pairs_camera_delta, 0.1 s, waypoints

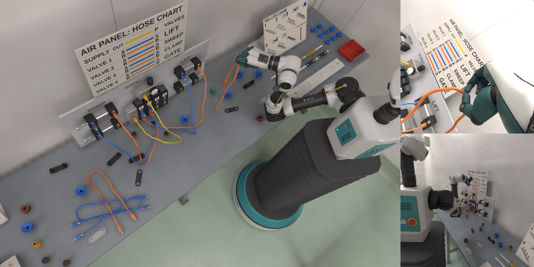R 165 -310 1195, -64 -12 76, -71 -27 -65, 0, tips 18 36 107, 19 50 109, 7 45 63, -10 43 56, -22 42 51. Base. Camera 2301, 11 -42 -90

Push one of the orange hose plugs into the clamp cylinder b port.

position x=-21 y=+34 z=-16 rotation rx=+8.5 ry=+4.8 rz=-11.1 grip=+1 thumb thumb_x=+1 thumb_y=+8 thumb_z=-4 index index_x=+2 index_y=-8 index_z=-6 middle middle_x=+0 middle_y=+0 middle_z=+0 ring ring_x=+0 ring_y=+0 ring_z=+0 little little_x=+0 little_y=+0 little_z=+0 | base forward=+0 left=+0 turn_left=+0.0
